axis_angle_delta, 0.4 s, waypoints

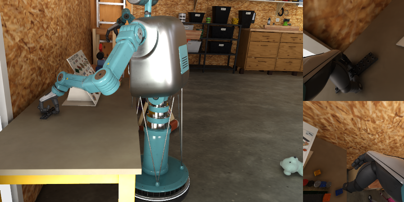R 499 -329 1038, 1 0 -100, 100 -9 1, 59, tips 15 10 125, 21 84 125, 4 83 125. L 457 425 716, 0 0 -100, -94 -34 0, 16, tips 17 -23 107, 17 -66 108, 6 -43 71. Base. Camera -461 1430 1223, 32 -90 -31, -94 -35 5

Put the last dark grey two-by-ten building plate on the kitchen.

right position: 0.0 0.0 0.0; gripper: 5.9; thumb: 0.0 0.0 0.0; index: 0.0 0.0 0.0; middle: 0.0 0.0 0.0
left position: 0.0 0.0 2.3; rotation: 0.02 -0.01 -1.00 0.9; gripper: 0.1; thumb: 0.0 -0.3 -0.1; index: 0.1 0.7 -0.3; middle: 0.0 0.0 -0.4
base: 0.0 0.0 0.0
